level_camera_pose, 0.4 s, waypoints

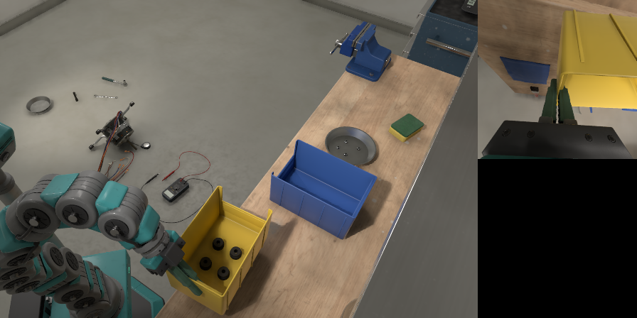R -77 794 288, 54 79 -30, 48 1 88, 3. Camera 1806, 1 78 62, 100 -1 0
R481699322554579470548501588003

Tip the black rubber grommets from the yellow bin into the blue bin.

R487684327557573463536518591000
